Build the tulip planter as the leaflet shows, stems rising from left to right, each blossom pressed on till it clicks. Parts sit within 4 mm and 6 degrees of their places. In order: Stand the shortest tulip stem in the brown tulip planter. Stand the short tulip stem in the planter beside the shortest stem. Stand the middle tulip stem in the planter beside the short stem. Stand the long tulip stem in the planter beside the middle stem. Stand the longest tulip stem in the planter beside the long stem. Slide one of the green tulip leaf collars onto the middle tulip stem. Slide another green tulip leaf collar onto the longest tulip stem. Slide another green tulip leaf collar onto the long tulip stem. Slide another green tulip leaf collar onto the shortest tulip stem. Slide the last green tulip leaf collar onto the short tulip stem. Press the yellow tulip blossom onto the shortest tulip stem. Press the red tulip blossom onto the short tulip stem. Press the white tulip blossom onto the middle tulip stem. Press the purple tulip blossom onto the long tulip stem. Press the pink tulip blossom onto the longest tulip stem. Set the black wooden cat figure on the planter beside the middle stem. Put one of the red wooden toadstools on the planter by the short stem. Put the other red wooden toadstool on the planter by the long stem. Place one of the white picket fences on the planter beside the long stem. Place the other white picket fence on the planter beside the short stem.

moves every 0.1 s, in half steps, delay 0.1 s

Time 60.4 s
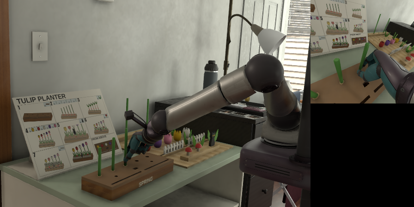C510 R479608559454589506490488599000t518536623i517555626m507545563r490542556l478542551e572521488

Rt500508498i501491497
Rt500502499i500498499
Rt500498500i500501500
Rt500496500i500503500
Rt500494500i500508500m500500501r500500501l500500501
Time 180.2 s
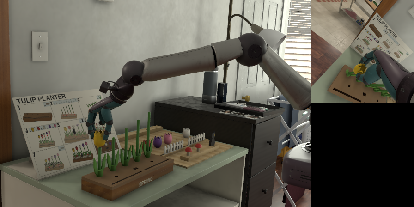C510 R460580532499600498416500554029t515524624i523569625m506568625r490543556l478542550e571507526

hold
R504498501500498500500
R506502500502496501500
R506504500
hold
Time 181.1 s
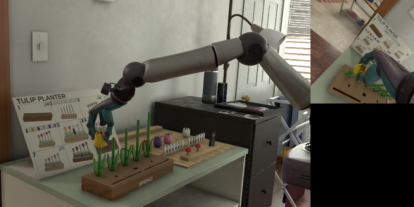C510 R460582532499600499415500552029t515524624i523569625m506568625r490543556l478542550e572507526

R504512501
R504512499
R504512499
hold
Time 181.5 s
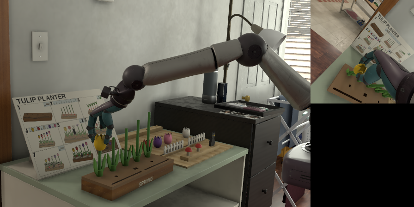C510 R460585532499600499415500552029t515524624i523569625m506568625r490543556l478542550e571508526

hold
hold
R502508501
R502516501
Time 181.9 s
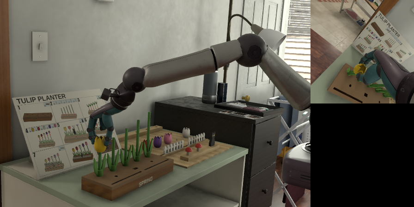C510 R460585532499600499415500552029t515524624i523569625m506568625r490543556l478542550e571508525

R502520501t500524493
R504522501t501528491i498484495m500487495
R504522501t502531490i498483495m500486495
Rt503534487i498481494m500484494
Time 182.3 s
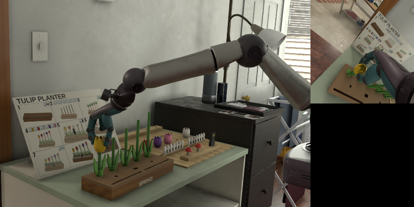C510 R460586532498600499415499552029t515524624i523568625m506568625r490543556l478542550e571508525

hold
R504520499
Rt503534488
hold
R506512500
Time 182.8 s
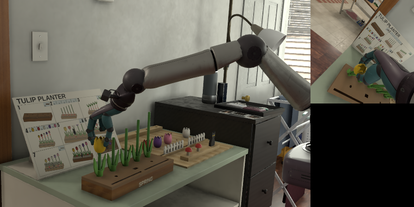C510 R460586532498600499415499552029t514524624i524568625m506568625r490543556l478542550e571508525

R506500502
R506496502t501518496i499491498m500492498
R504494501t501500500i500499500m500499500
Rt500498500i500502500m500502500
Rt500497500i500504500m500504500
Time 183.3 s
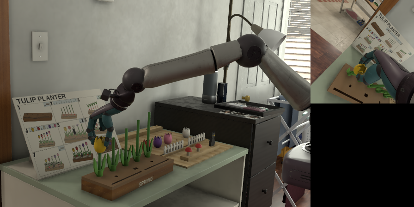C510 R460585532499600499415500552032t515522624i524569625m506568625r490543556l478542550e571508526

Rt500495500i500507500m500507500r500499502l500499501
Ri500506500m500506500r500496504l501498505
Rt500498500i500503500r500499505l500499504
Rm500501500r500499503l501498504
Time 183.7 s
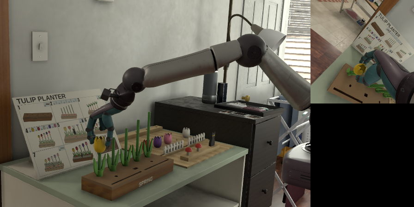C510 R460585532499600499415500552044t514517624i524576625m506576625r490541560l478540554e571508526

R503486503r500501504l500499504
R506466508l501499504e506490513
R508444530t500499500i499501500m500501500r500501503e512480525
R514432562r500500502e520470541
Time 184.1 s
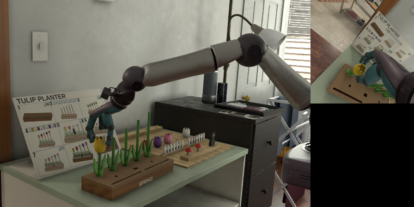C510 R460582532499600499415500552044t514517624i524576625m506576625r490541563l479539558e572506527

R519438596i500501500l500500501
R525458621m500501500r500499501
R529480635r500499501
R530498640
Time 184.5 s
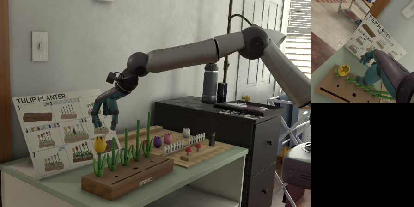C510 R463573548499600499415500552045t514517624i524577625m506577625r490541565l479539559e576501537

R531508642
R531516640500502500500
R534522639500504500500
R537530636500508500500
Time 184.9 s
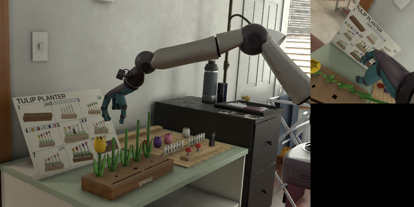C510 R468576575499600499415500553046t514517624i524577625m506577625r490540566l479539559e578500548

R543540632500508500500
R548548629503510499500
R554552625503508499500
R557554622502508501500
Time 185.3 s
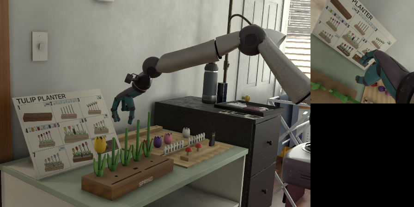C510 R475583597500600500418500557046t514517624i524577625m506577625r490540566l479539559e579501558

R561554621
R562552619500504500500
R564554620
R563556617
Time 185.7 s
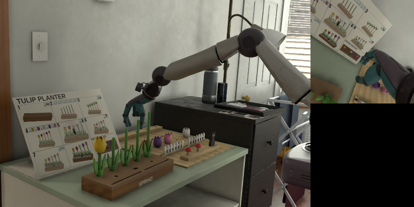C510 R484591615500600500419500559046t514517624i524577625m506577625r490540566l479539559e582503569

R560558608
R549558589
R536550561
R520538533
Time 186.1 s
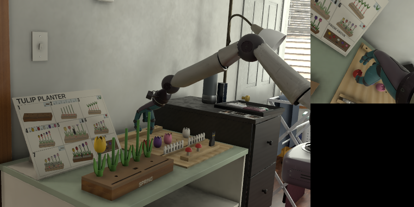C510 R494603634500600500419500559046t514517624i524577625m506577625r490540566l479539559e585508580

R510526514
R503516503
R502508501
hold
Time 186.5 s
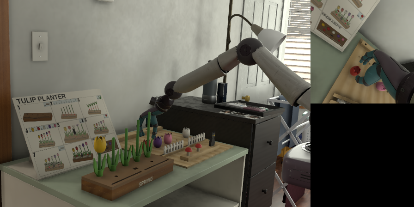C510 R495606635500600500420500559046t514517624i524577625m506577625r490540566l479539559e585510582

R503500499
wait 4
R501500498
hold
hold
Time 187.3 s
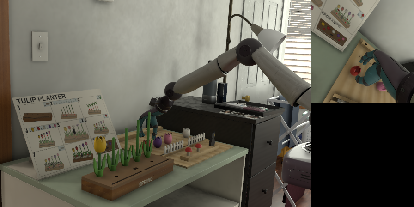C510 R495607635500600500420500559046t514517624i524577625m506577625r490540566l479539559e585510582

hold
R502514501
R502532501
R502546501
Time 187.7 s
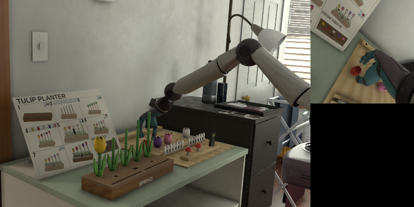C510 R495609635500600500420500559046t514517624i524577625m506577625r490540566l479539559e584512582

R500546500
R502530501
R502516501
hold
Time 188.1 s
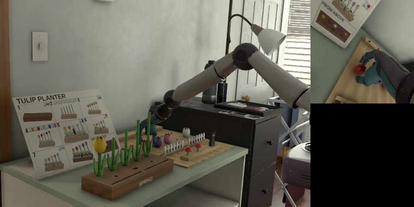C510 R494615635500600500420500559046t514517624i524577625m506577625r490540566l479539559e582515583

Rt501505500i500495500m500495500
R503498499
Rt500505500i500495500m500495500
Rt500504500i500495500m500495500
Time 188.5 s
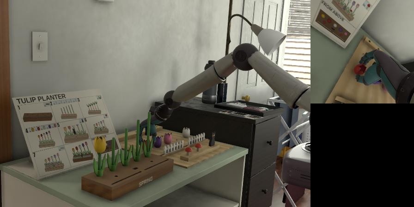C510 R494615635500600500420500559035t515522624i524571625m506572625r490540566l479539559e582515583

Rt500504500i500495500m500495500
Rt500501500i499500500m500495500
Rt500506499i499497499m500498499
Rt502519495i499491498m500493497r500500498l500501498
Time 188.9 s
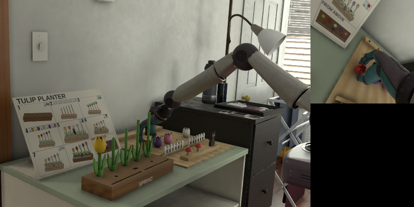C510 R494615635500600500420500559033t515522624i523570625m506569626r490540566l479539559e582515583

Rt503531490i499485496m499487495r500500497l501500497
Rt503533488i498484495m499485494l501500497
Rt503533488i498482495m499484494r500500497l501501497
R502492501r500500497l501500498
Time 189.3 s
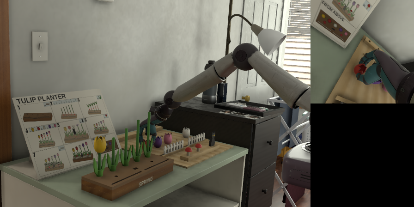C510 R495615635500600500420500559029t515525624i524569625m506568625r490540562l479540555e582515583

R502486501t503529490i498484495m500486494l500500498
R502480501t502523493i498487496m500489496r500500497l500500498
R502478501l500500498
R503482499i498487497r500501497l500501498
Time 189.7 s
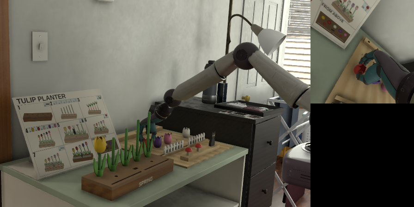C510 R494612635500600500420500559029t515524624i524569625m506568625r491540559l479540553e583514583

hold
hold
Rr499501499l500501499
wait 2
R496482488r500501499
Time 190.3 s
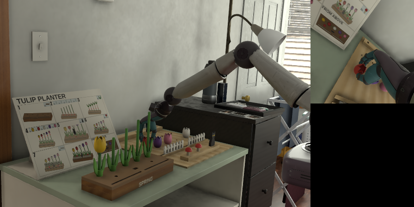C510 R495612635500600500420500559029t515524624i524569626m506568625r490542557l478541551e583513582

R488464473
R476442443
R467432419
R459428399e491462435
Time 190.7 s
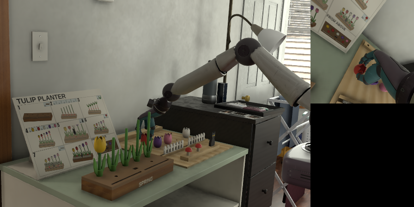C510 R490603625500600500420500559029t515524624i524569626m506568625r490542556l478541551e582508576

R455428391e492464433
R454428389500498500500e492468433
R455430387497498501500e490472431
R457430386497498501500e494476432
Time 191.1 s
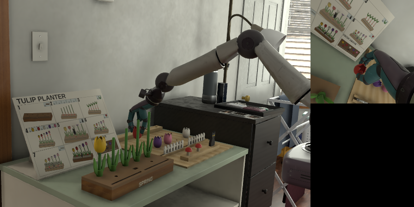C510 R482591607500600499419500559029t515524624i524569626m506568625r490542556l478541551e581502564

R460430384497498501500
R462428385498496499500
R464428386498496499500
R464430384497494501500
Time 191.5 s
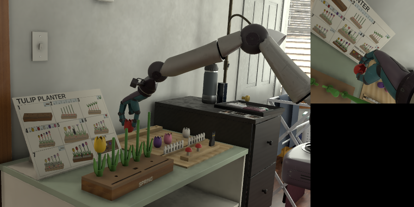C510 R476581589500600498418501557029t515524624i524569626m506568625r490542556l478541551e581498554

R470434381
R473442376497496501500
R479450372497496501500
R485466368
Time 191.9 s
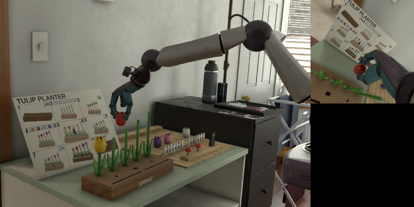C510 R471571569499600497417501556029t515524624i524569626m506568625r490542556l478541551e581496544

R491484368497496501500
R498506385
R501522411
R503528448
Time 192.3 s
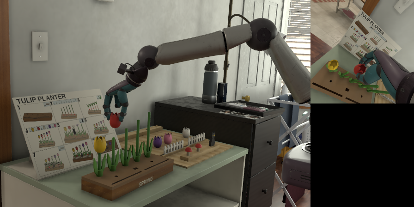C510 R469571549499600496416501554029t515524624i524569626m506568625r490542556l478541551e581496535

R502526475
R502518494
R503512499
hold
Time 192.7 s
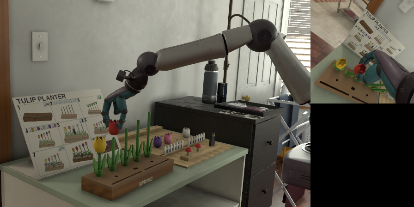C510 R469575546499600496416501554029t515524624i524569626m506568625r490542556l478541551e580497533

hold
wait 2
R503502499502500501500t501523493r500501500
R503506499504498501500
hold
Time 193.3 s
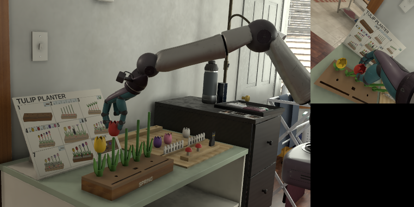C510 R469575545498600497416500554029t515524624i524569626m506568625r490543556l478541551e580497533

R503504499
R504504501
R504508501
R504512501
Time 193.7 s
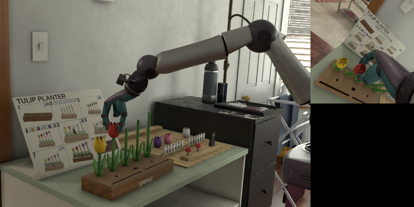C510 R469577545498600498415500553029t514524624i524569626m506568625r490543556l478541551e580497532

R502512501
R502512501
R502512501
R504510499
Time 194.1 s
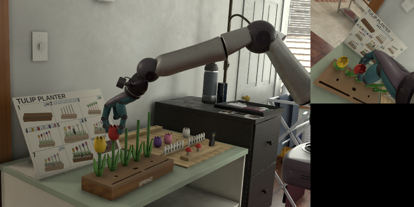C510 R469579545498600498415500553029t514524624i524569626m506568625r490543556l478541551e579498532

hold
hold
R502500501
hold
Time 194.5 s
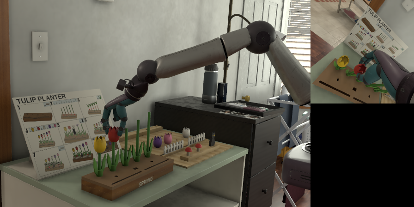C510 R469580545498600498415500553029t514524624i524569626m506568625r490543556l478541551e579498532

hold
R504510501t502527491i498485495m500488496
R504518501t503530489i498483494m500486495
R504522501t503534487i498481494m500484494
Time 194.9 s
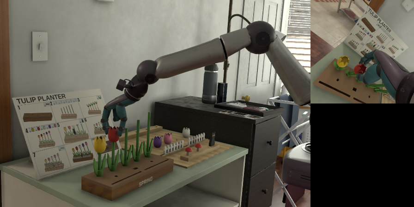C510 R469580545498600498415499553029t514525624i523569625m506568625r490543556l478541551e579498532

R504524499
R504524499
Rt504534487i497482495
hold
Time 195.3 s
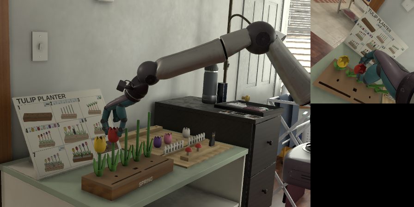C510 R469581545497600498415499553029t514525624i524569625m507568625r490543556l478541551e578498532

hold
R504510501
R504500501t503526492i499486496m499488496
R504498501t501509498i500495499m500496499
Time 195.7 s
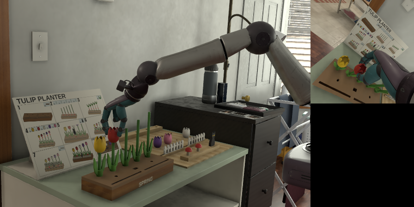C510 R469580545498600498415499553029t514525624i524569625m506568625r490543556l478541551e578498532

Rt500499500i500501500m500501500
Rt500497500i499503500m500503500
Rt500496500i499505500m500505500
R504498499t500494500i500507500m500507500r500498503l500500503
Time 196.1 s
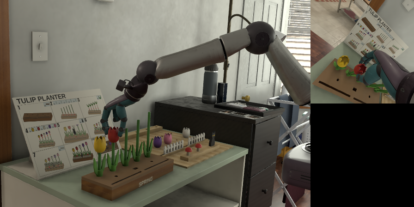C510 R469581545498600498415500553038t514520624i523573625m506573625r490543556l478541551e579498532

Rt501496500i500504500m500504500r500497504l500499503
Rr500498507l501498506
R503494503
R509484518r500500504l500500503
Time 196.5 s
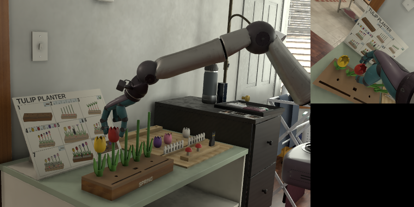C510 R469580545498600498415500553044t515517624i524576625m506576625r490540563l479539557e579498532

R517470538t500499500i500501500m500501500l500500502
R527456569500502500500r500500502
R537446595
R543444614l500500501
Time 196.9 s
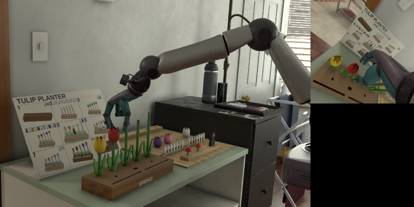C510 R473573557498600498416500554045t515517624i524577625m506577625r490540566l479539559e582494537

R546444622500502500500
R547448625
R549454625
R552466630503502499500
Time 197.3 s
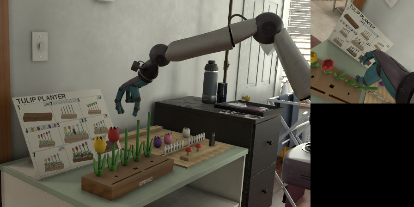C510 R480566575498600498416500555045t515517624i524577625m506577625r490540566l478539560e589490546

R554476631
R556490632501504498500
R556500632
R558514631500504500500
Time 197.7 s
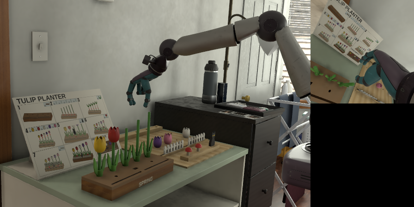C510 R490564600499600499417500556045t515517624i524577625m506577625r490540566l478539560e594488556

R559526629
R558538624502504501500
R559546622
R560550619503504499500
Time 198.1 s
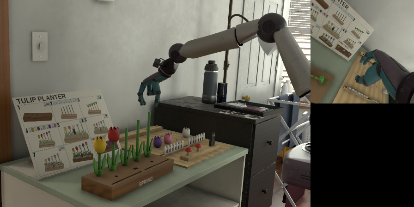C510 R499570622499600499418500558045t515517624i524577625m506577625r490540566l478539560e597490566

R562552619
R565550618
R565550618500502500500
R567548619
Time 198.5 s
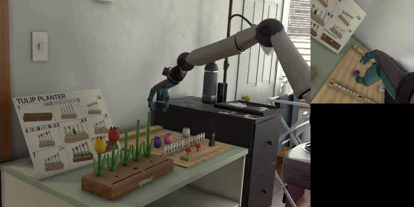C510 R508578639500600500419500558045t515517624i524577625m506577625r490540566l478539560e600494577

R567546619500502500500
R567546617e531546581
R569544617e533550581
R569544617e534556580
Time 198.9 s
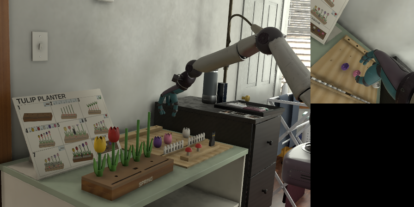C510 R520587662500600500419500559045t515517624i524577625m506577625r490540566l478539560e605502591

R569544617e533562575
R570546616e532570573
R570546616
R570546614
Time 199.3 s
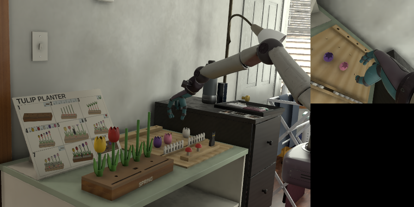C510 R532595682500600499419500559045t515517624i524577625m506577625r490540566l478539560e610513603

R567548610
R559548597
R549546579
R532536549
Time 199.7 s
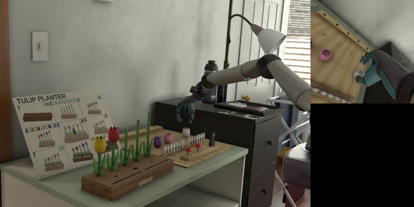C510 R541602697500600499419500559045t515517624i524577625m506577625r490540566l478539560e613528613

R515528522
R505518504
R501512498
hold
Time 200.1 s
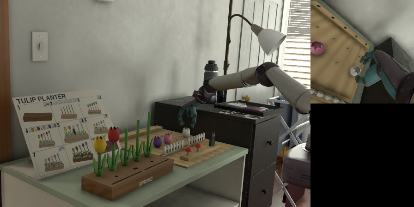C510 R542607700500600499419500559045t515517624i524577625m506577625r490540566l478539560e613532614

hold
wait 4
R499498496
hold
hold
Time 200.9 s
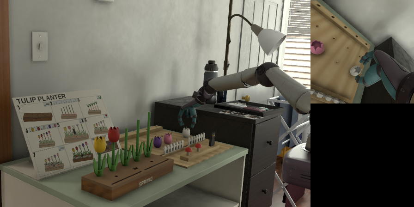C510 R542607699500600500419500559045t515517624i524577625m506577625r490540566l478539560e613532614

hold
hold
R501514498
R500530500
R500544500500502500500
